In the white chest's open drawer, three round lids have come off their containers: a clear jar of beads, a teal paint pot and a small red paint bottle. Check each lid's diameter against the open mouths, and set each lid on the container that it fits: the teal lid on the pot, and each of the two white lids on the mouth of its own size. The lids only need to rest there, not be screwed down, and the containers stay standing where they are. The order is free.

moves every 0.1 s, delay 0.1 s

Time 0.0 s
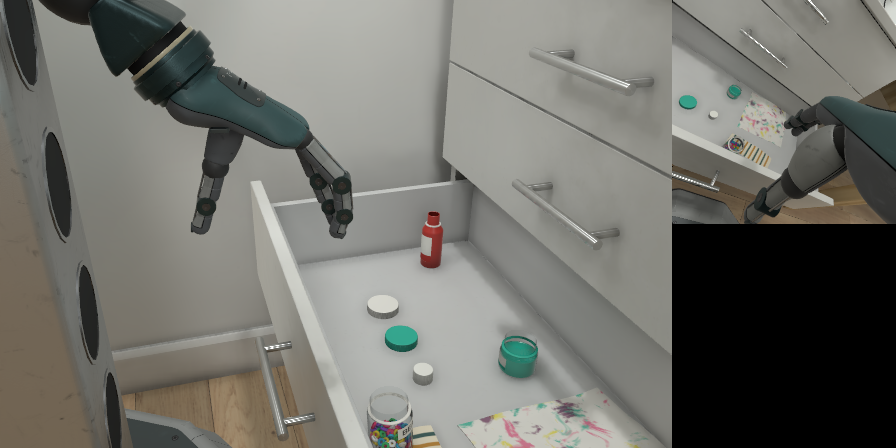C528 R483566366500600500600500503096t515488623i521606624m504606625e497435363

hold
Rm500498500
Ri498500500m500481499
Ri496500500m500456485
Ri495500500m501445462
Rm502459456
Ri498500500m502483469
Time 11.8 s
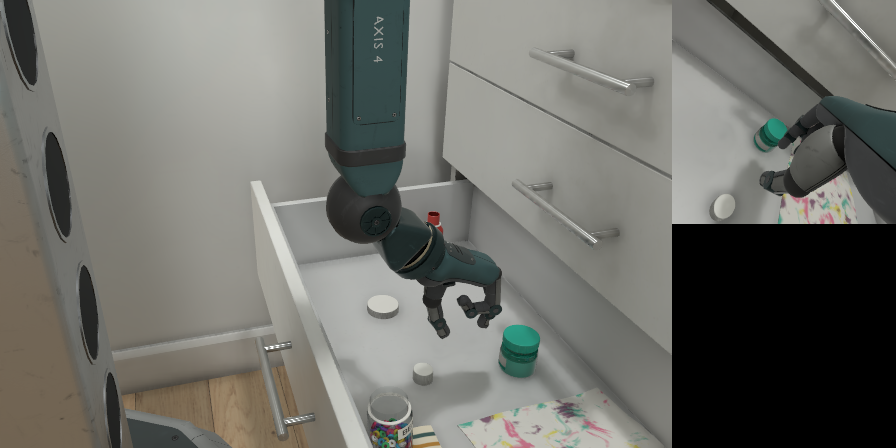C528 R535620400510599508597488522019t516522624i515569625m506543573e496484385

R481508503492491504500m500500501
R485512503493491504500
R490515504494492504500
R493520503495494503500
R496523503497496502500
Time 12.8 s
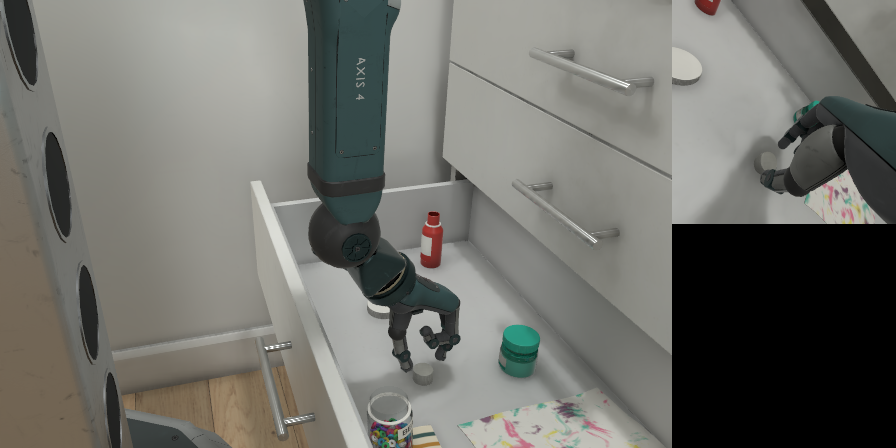C528 R526634402502600495592501539020t515522625i515571625m506543574e493493387

hold
hold
R501503500
R501507501
R500510501
R499511500
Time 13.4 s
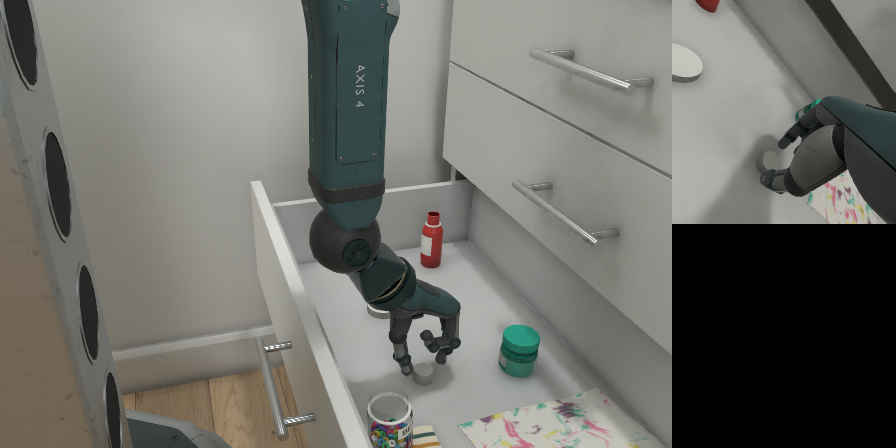C528 R526637402502600495592501539020t515522625i515571625m506543574e493496387

R500509500
R500506500
R500503500
hold
hold
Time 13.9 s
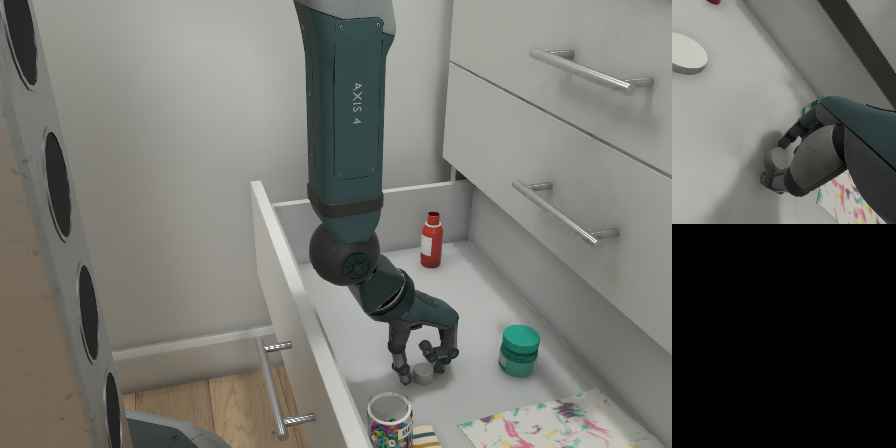C528 R526639402502600495592500539020t515522625i515571625m506543574e492499387

Rt500506500i500495500
Ri500490500
Rt500505500i500495500
Rt500505500i500495500
Rt500503499i500497499
Rt500506498i501493498m500500498
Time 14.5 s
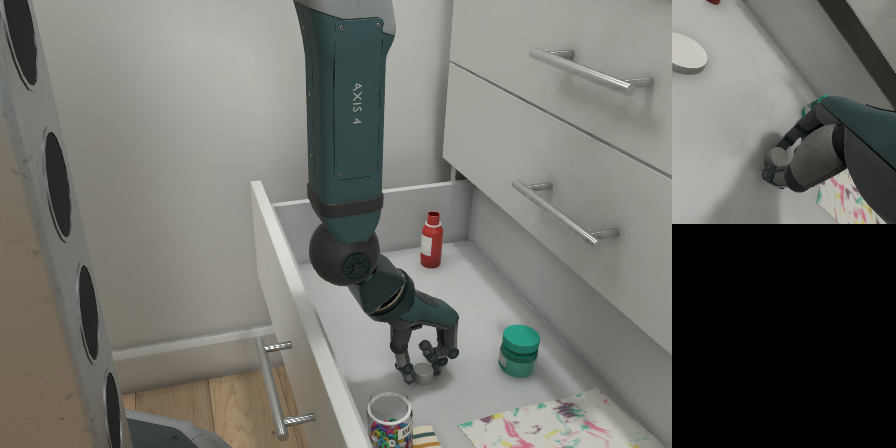C528 R526639402502600495592500539011t516528625i515565626m506543574e492499387

Rt500507498i501492498m500500497
Rt500508498i501492498m500500497
Rm500500497
Rt501508498m500500497
Rm500500497
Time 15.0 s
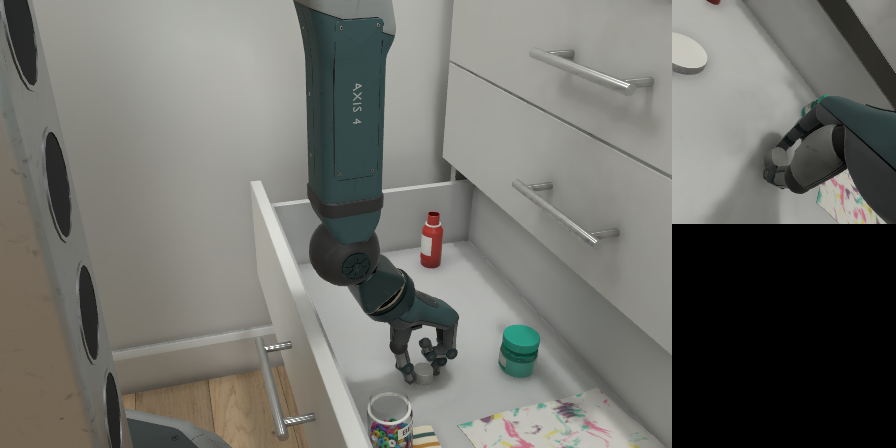C528 R526639402502600495592500539010t515528624i515564625m507544570e492499387

R500499500
R500494501m500500497
R500488504500499500500
R502484512500497499500m500500497
R502482521500495500500
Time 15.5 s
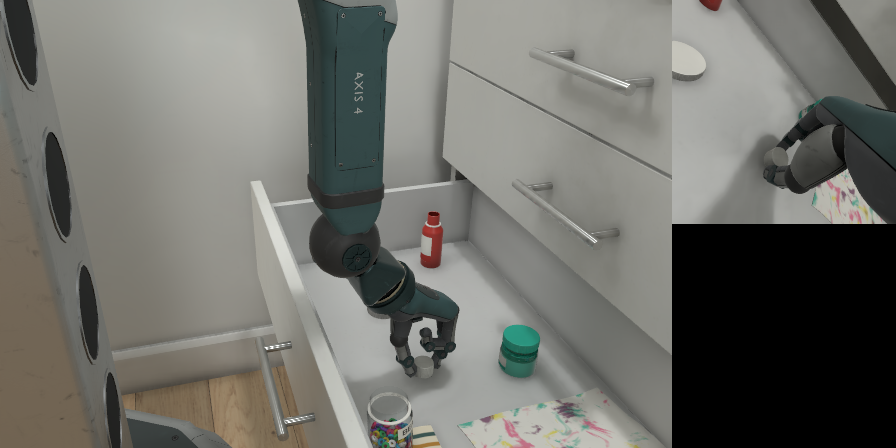C528 R526635404502600495591500541010t515528624i515564625m507544566e493495388

R504480532500493500500m500501497
R505479541500492500500
R507478549500491500500
R507478553500490500500
R507478555500490500500
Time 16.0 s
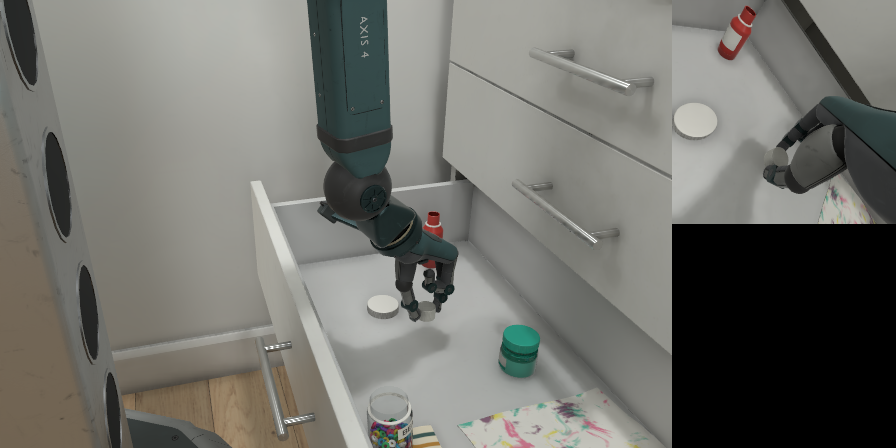C528 R529625424503600495585500553011t515528624i515564625m507545563e489486400

R507479555501491500500
R507480555501492500500
R507481554501492500500
R507482555500492500500
R507484554500493500500
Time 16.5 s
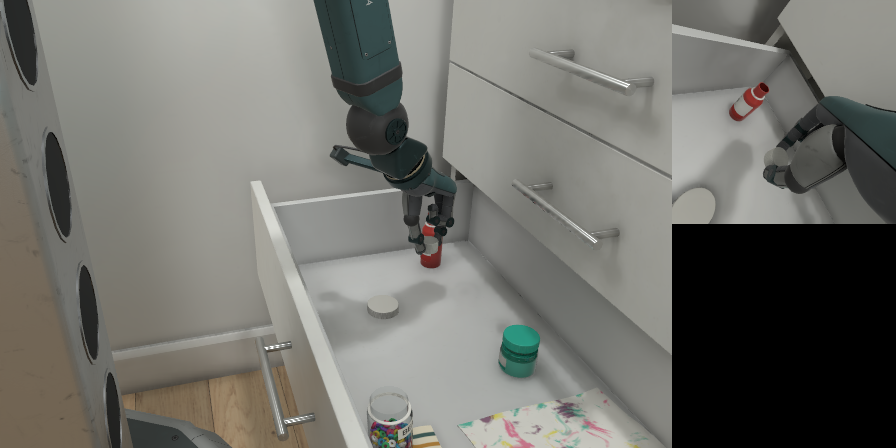C528 R533616449504600496577500564011t515528624i515564625m507545563e484482409

R507487549501494500500
R508491543501495500500
R508497535
R507503527500498501500
R505507516
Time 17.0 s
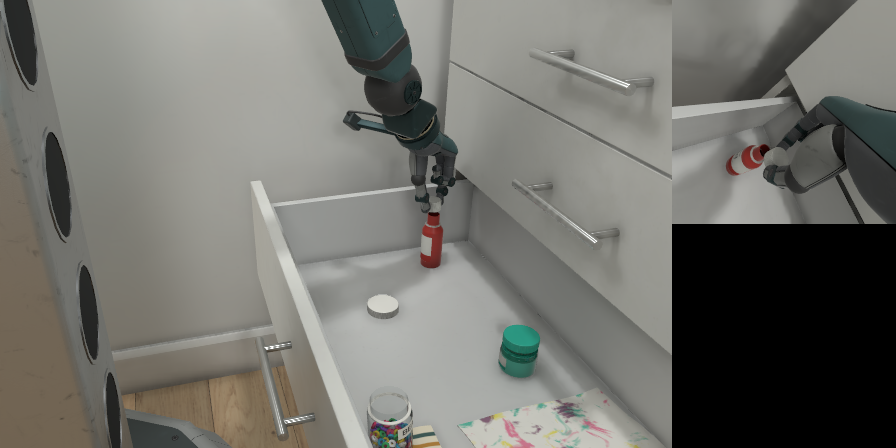C528 R538612472503600496571500571011t515528624i515564625m507545563e478489415

R503508508
R501506503
R500503501
hold
hold
R499501499
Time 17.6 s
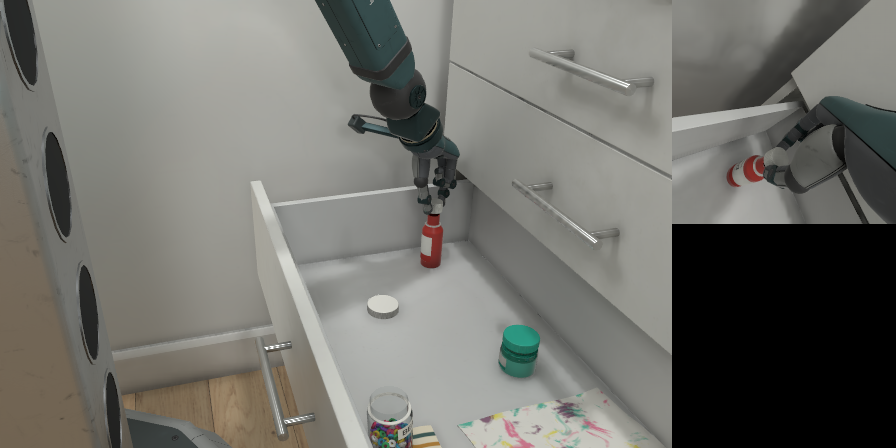C528 R539614474503600496570500571011t515528624i515564625m507545563e477494415

R499503499
R500504499
R500504500
R500505500
R500506500
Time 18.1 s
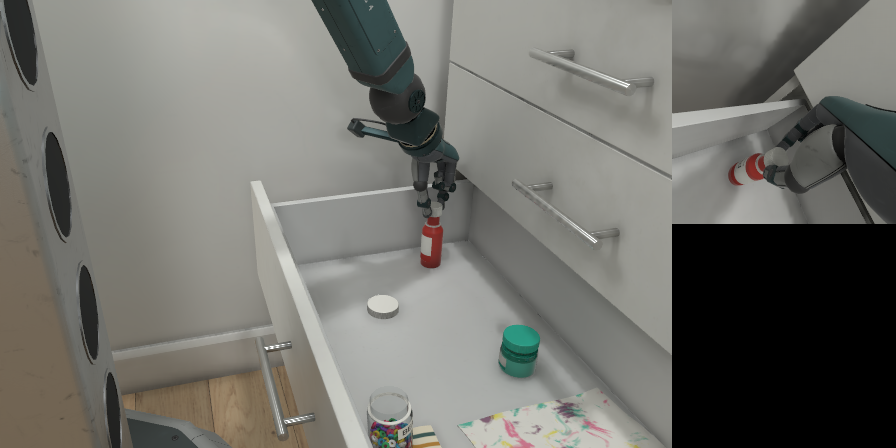C528 R539616474503600496570500571011t515528624i515564625m507545563e477496415

R500506500
R500505500
hold
hold
R500500500
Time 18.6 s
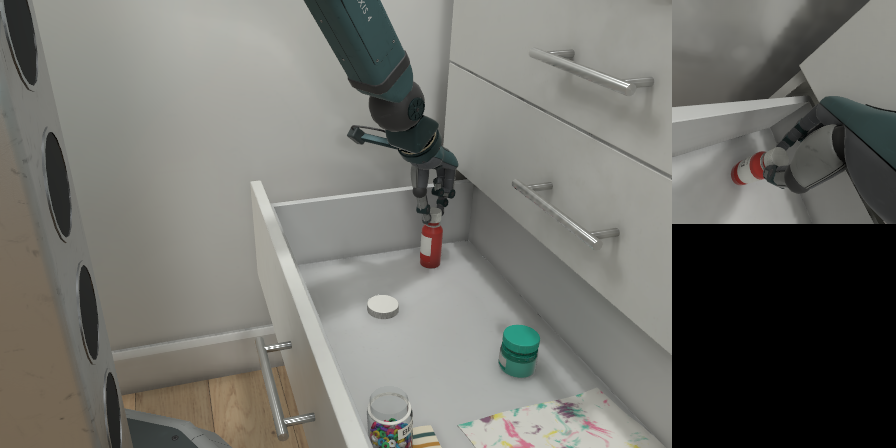C528 R539618473503600496570500571011t515528624i515564625m507545563e476499414

hold
Rt501506499i501494499
Rt500502500i500498500
Rt500499500i500501500
Rt500497500i500503500
Rt500495500i500505500
hold
Rt500498500i500503500m500499502
Rm500499506
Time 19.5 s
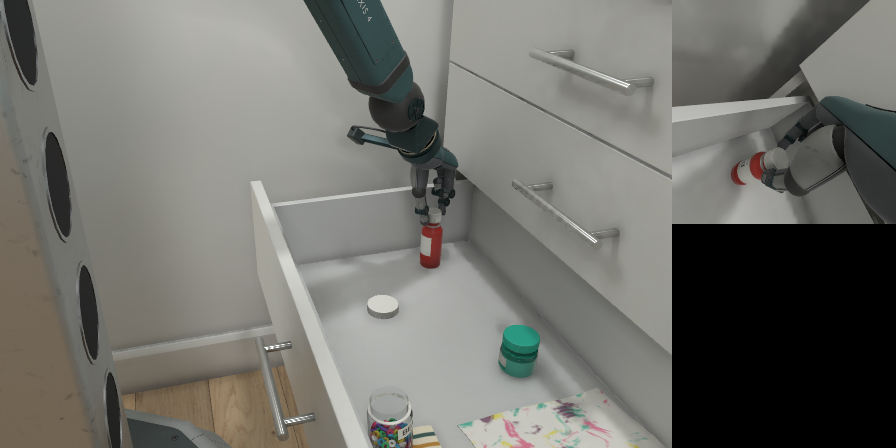C528 R538618473503600496570500571019t515523624i515569626m507544563e476499414

Ri500501500m500498507
Rm500499507
Rm499500505
hold
hold
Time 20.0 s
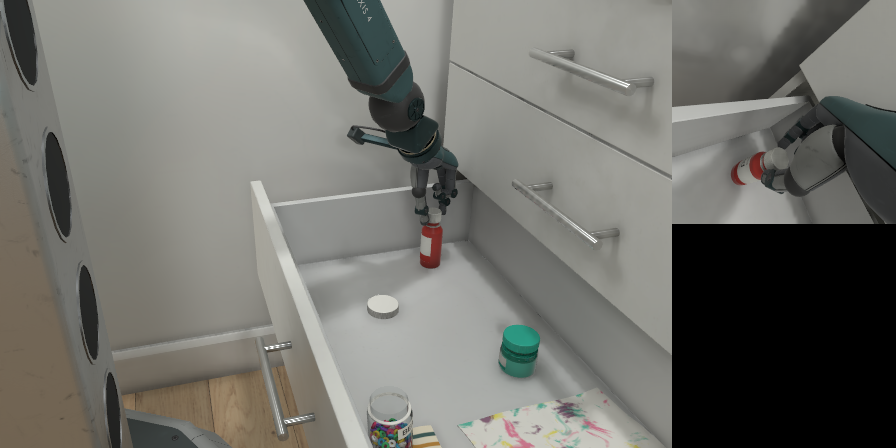C528 R539618473503600496570500571019t515523624i515571626m506543573e476499414

R498494501m500501502
R494487502501499499500t500495500i500505500
R487480500502500499500t500488500i500511500
R479477497503501499500t500489500
R476480492504502500500
R477486488505503501500
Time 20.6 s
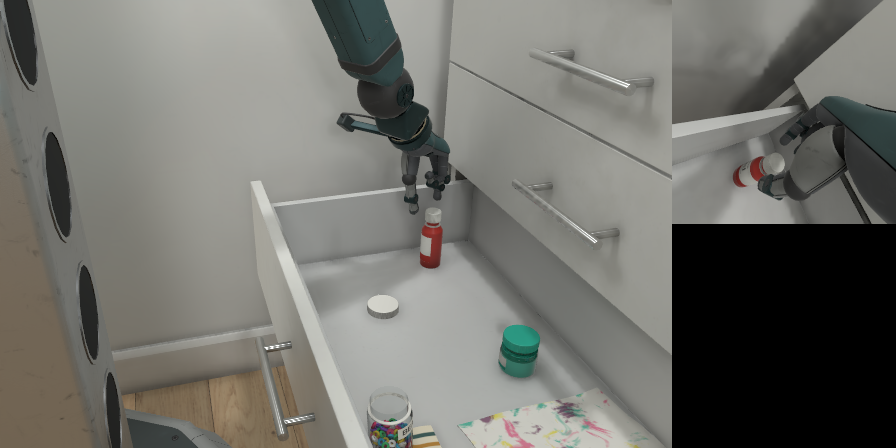C528 R532610473505600500571496571034t515513624i515581626m506544574e477483418

R480495482504506503500i500501500
R483503476504508504500
R485513468504512506500
R486520463504514508500
R487525459504516508500
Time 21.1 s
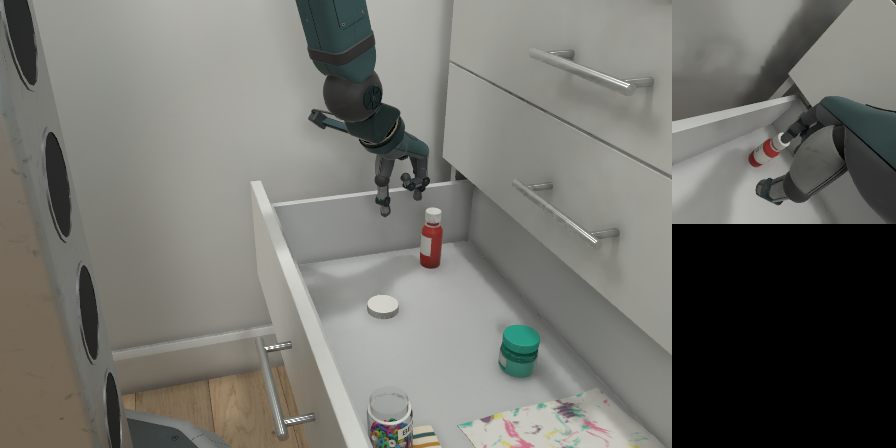C528 R523611462499600508581496559037t515511624i515582626m506544574e479478416

R488529459505516508500
R490532461504515507500
R491534467503513506500
R495532476502510505500
R497529483501507503500
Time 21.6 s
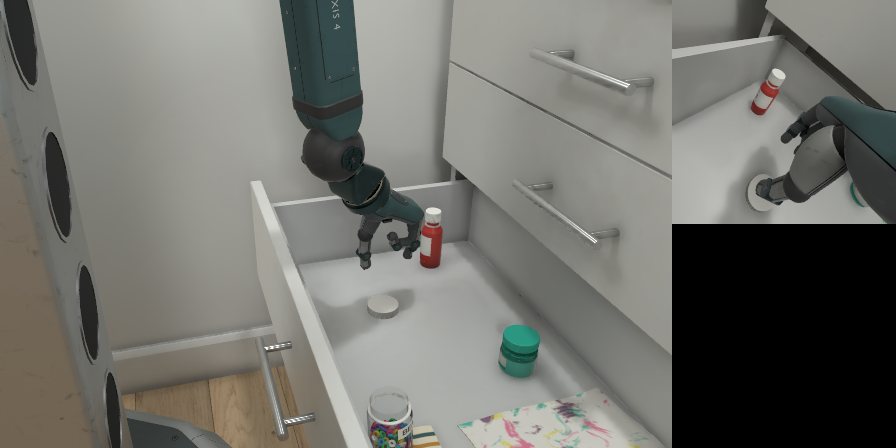C528 R516626444490598517593504537037t515511624i515582626m506544574e482489410

R499523491
R499517496500501500500
R500509498
hold
hold
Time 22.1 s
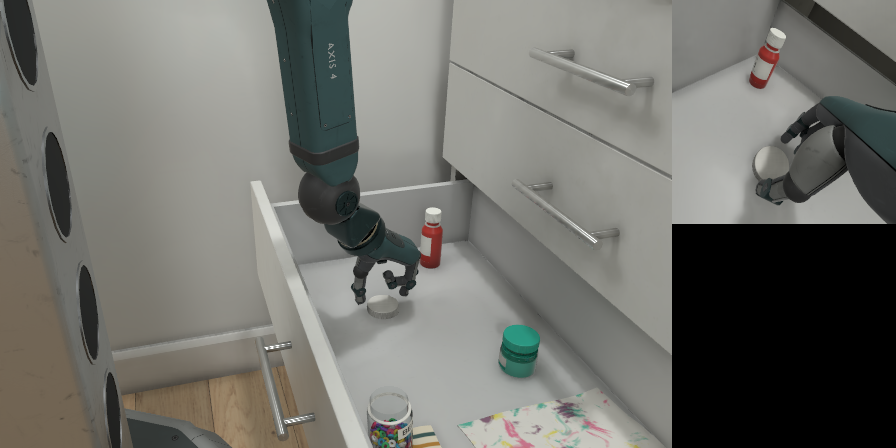C528 R516635440488598518594505533037t515511624i515582626m506544574e482497408

hold
R501505501
R501509501
R500511500
R500508500
R500505499
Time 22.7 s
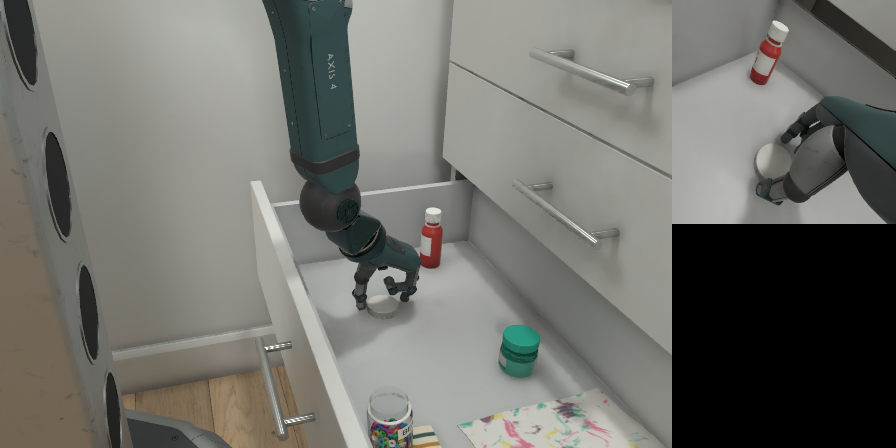C528 R516639440488598518594505533037t515511624i515582626m506544574e481501407

hold
R500501500
Rt500505500i499495500
Ri500495500
Rt500505500
Rt500504500i500495500
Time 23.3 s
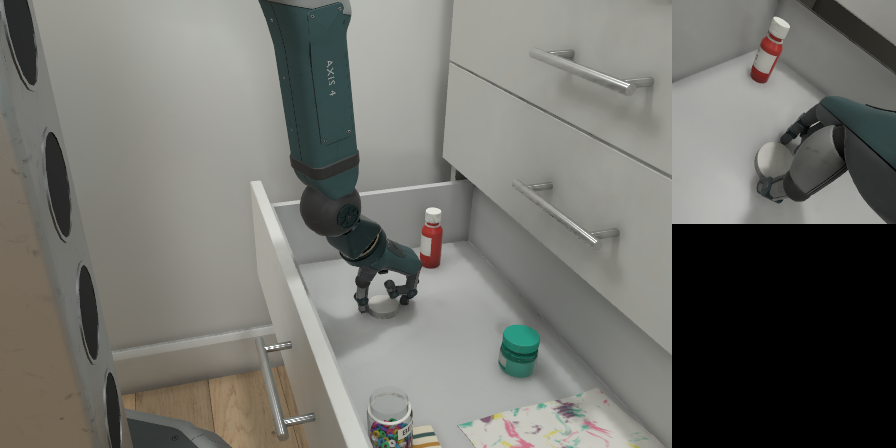C528 R516639440489598518594505533031t515515624i515579626m506544574e481501407

Rt500504500i500494500
Rt500504500
Rt500502500i500497500
Rt501506499i501493499m500500497
Rt501507499i501491499
Rt500508499i501490498m500500497
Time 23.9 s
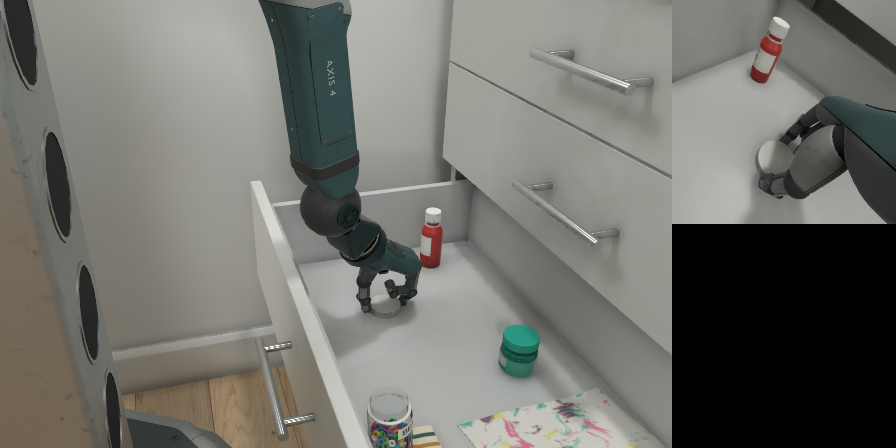C528 R516639440489598518594505533027t515518624i515576626m506544572e481501407

Rt500508499m500500497
Rm500500497
Rm500500497
R499500500
R499495499m500500497
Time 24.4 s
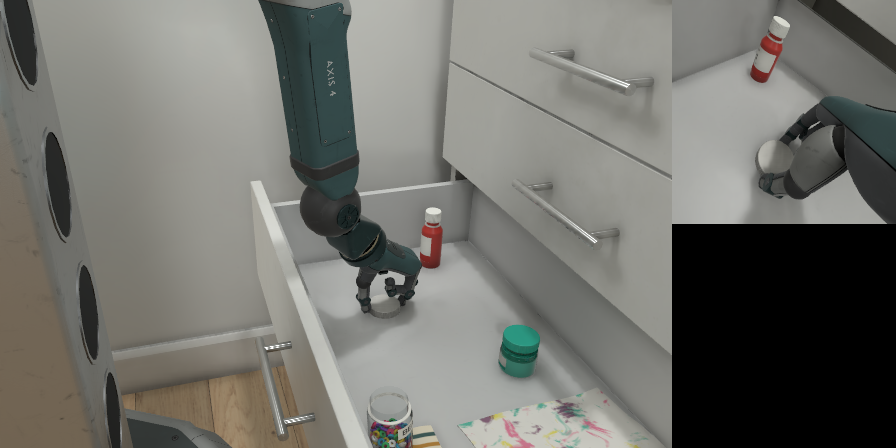C528 R516639440489598518594505533027t515518624i515575625m506544568e481501407

R500489497500501500500
R501484491501502500500m500500497
R500483483500504500500
R500482472500506500500m500501498
R500481463500508500500
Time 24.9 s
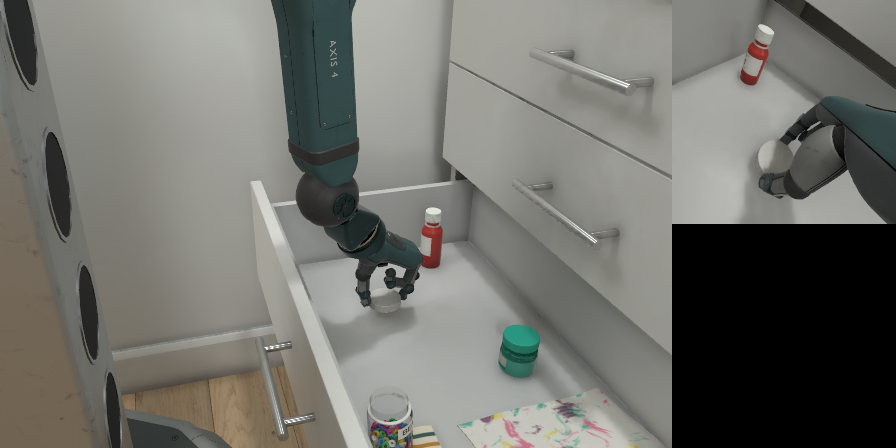C528 R516632433489598519596505528027t515518624i515575625m506544564e485493405

R500481455501510500500
R499481451501511500500
R499481448500512500500
R499481447500512500500
R499482447500513500500
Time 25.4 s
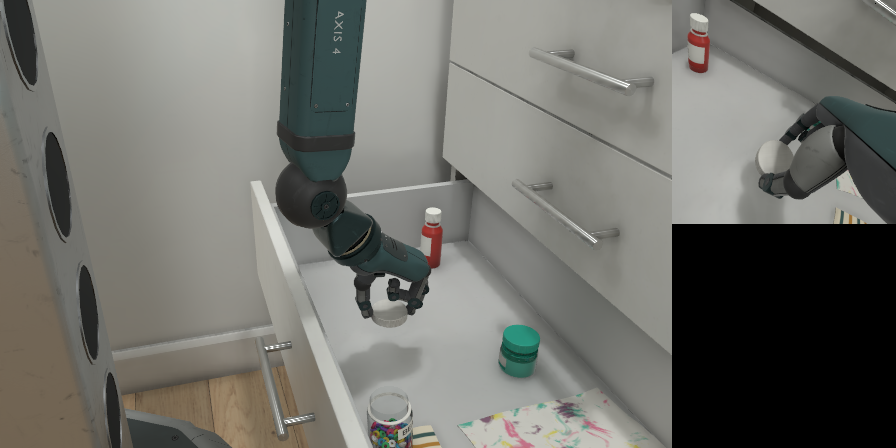C528 R515622409494597522600504509027t515518624i515575625m506545564e493482393

R499484447500513500500
R499486447500514500500
R498489448501514500500
R497493452501513499500
R496497458500512499500
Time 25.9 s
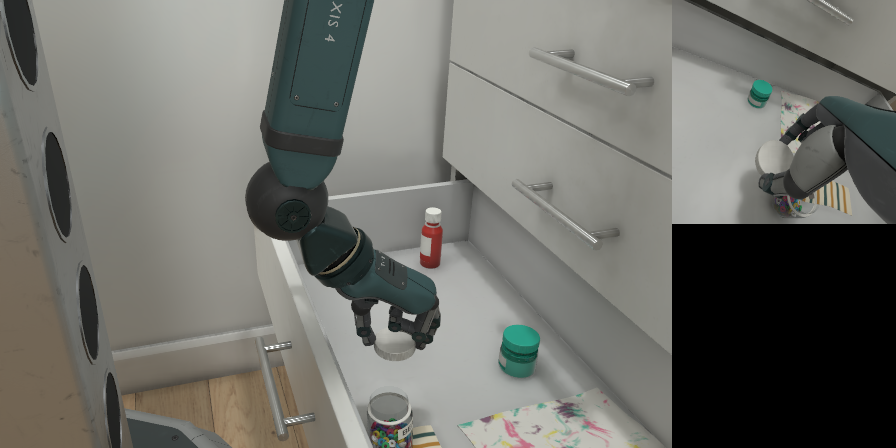C528 R514615384500597524599504485027t515518624i515575625m506545564e499477374

R494502466500509500500
R494507474500507500500
R496510484500504500500
R498510491500502500500
R499506496
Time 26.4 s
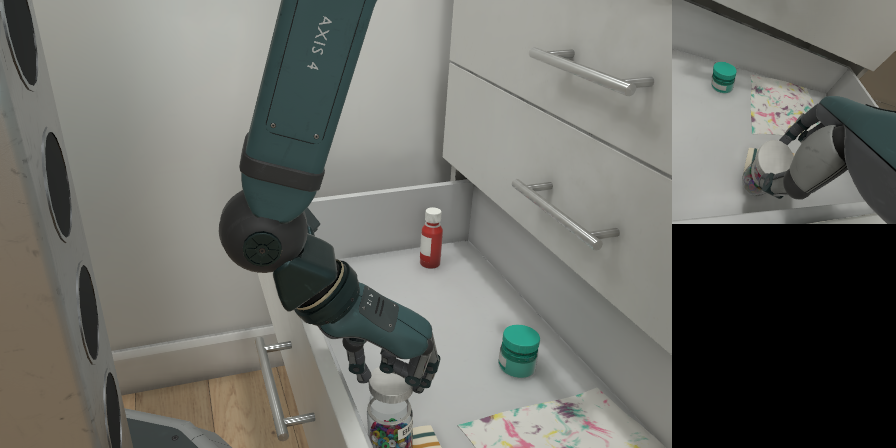C528 R512618373503597524596504474027t515518624i515575625m506545564e500481365

hold
hold
R499502500
R498504500
R499505500
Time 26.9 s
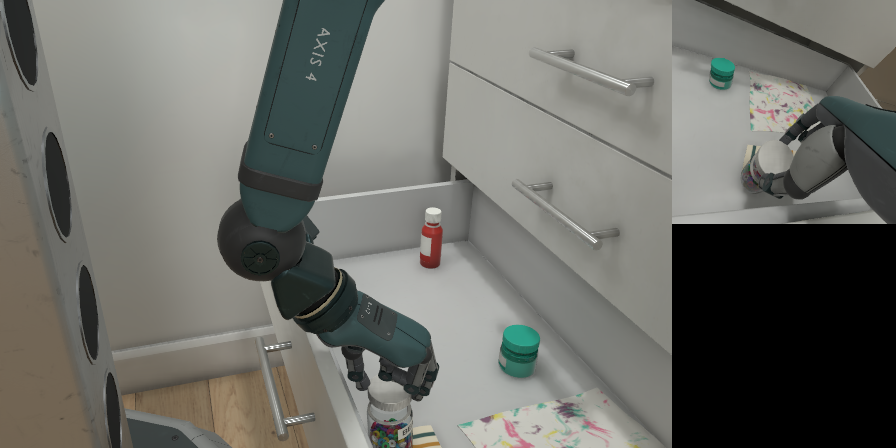C528 R511620372503597524596504474027t515518624i515575625m506545564e500482365

R500505500
R500505500
R500505500
hold
R500502500
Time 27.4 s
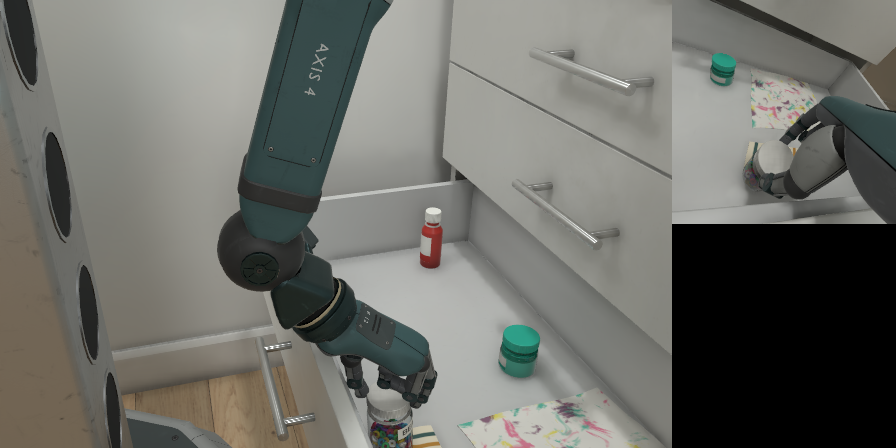C528 R511622372503597524596504474027t515518624i515575625m506545564e499484365

hold
R500500500
Rt500506499i500494499m500500499
Rt500502500i500498500m500500499
Rt500499500i500501500m500500501
Rt500497500i500503500m500500501
Rt500495500i500505500
Rt500495500i500505500m500499505
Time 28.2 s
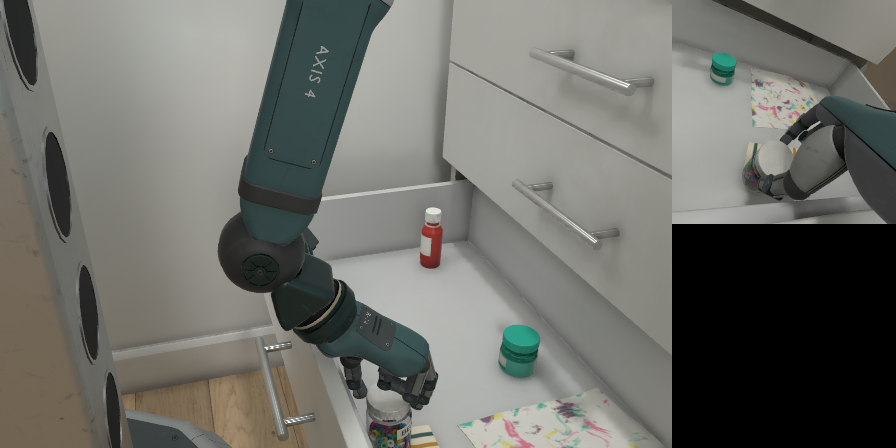C528 R511622372503597524596504474032t515515625i515579625m506545564e499485365

Rt500497500i500503500m500500506
Rm500500506
Rm500500505
Rm500499504
Rm500499503
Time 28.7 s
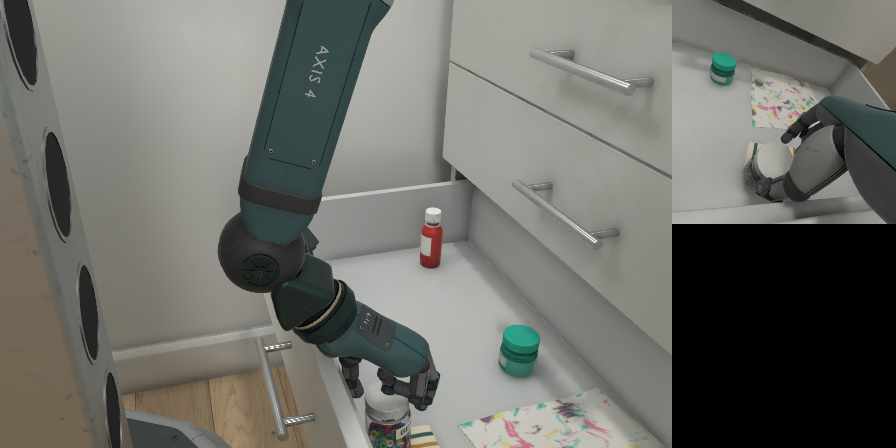C528 R511622372503597524596504474036t515512624i515581625m506544572e499485365

hold
Rm500500501
R500499500
R503494502500499500500
R506486504t500494500i500506500
R509476505499498501500t500483500i500518500
R510468505499497502500i500516500
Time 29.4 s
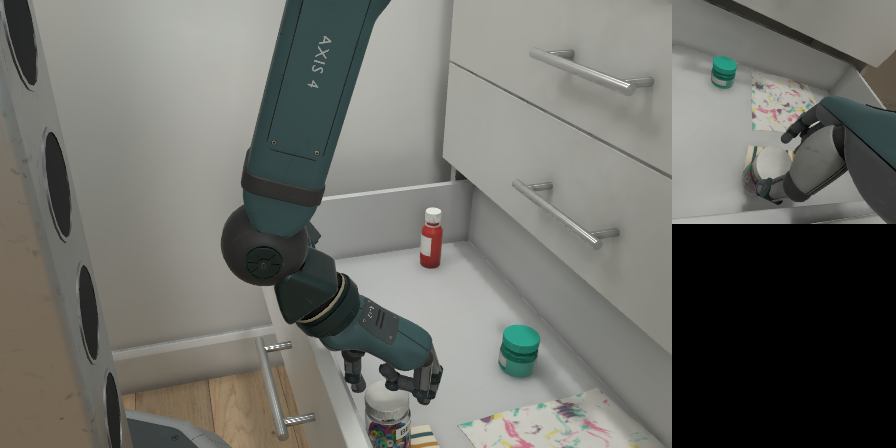C528 R513619373503597524597504475041t515508625i515585625m506543574e500479366

R507465503498497501500
R500466500498496501500
R490465497496495500500i500501500
R481464495495494499500
R477466493495494498500
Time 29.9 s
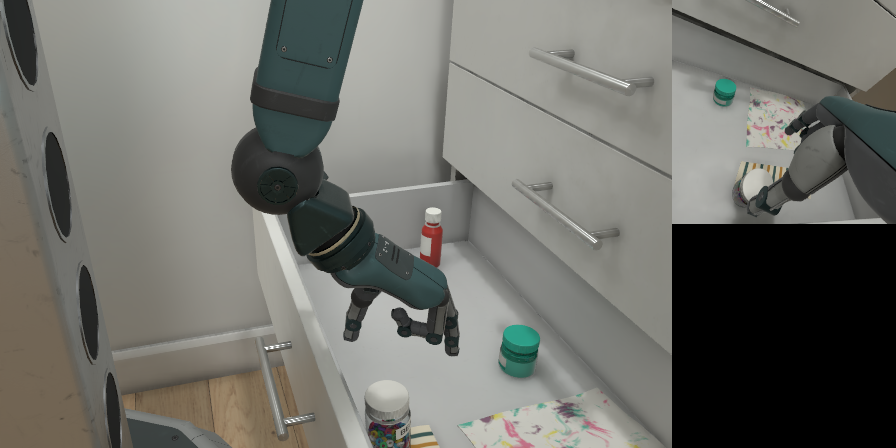C528 R513601373500598519598504482062t515494624i515599625m506543574e499460366

R478470493495495498500
R482477495496496499500
R487484497497497499500
R493491499
hold
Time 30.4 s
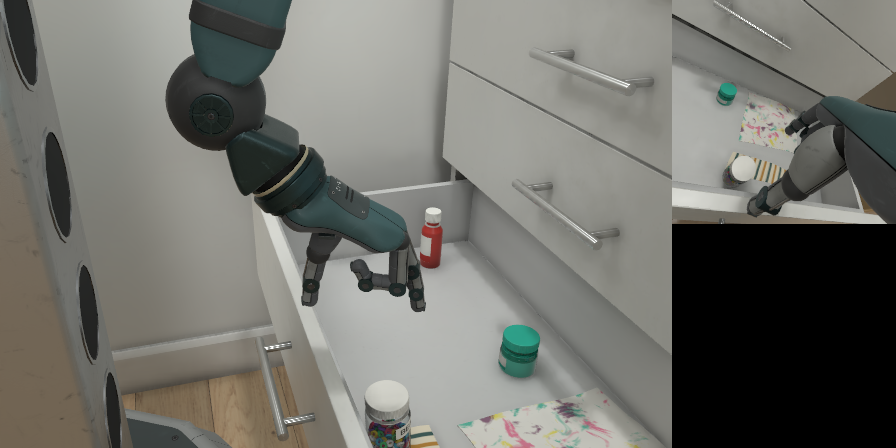C528 R503588370501599512599500489062t515494624i515599625m506543574e497451365

hold
hold
hold
hold
hold
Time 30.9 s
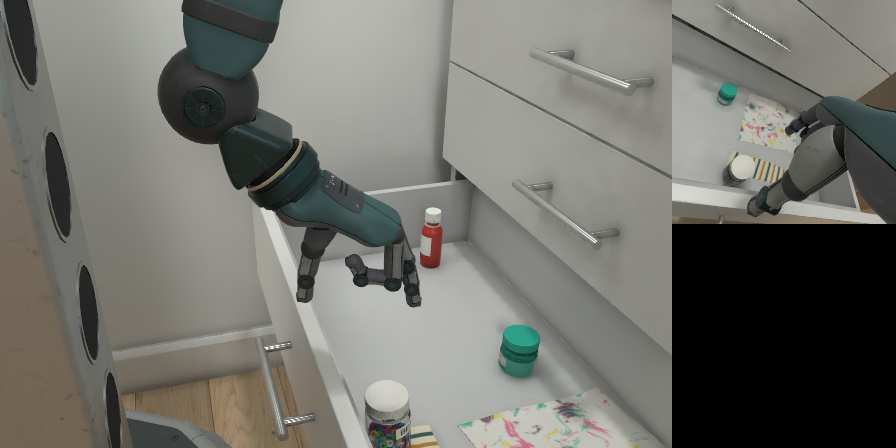C528 R503588370501599512599500489062t515494624i515599625m506543574e497451365

hold
hold
hold
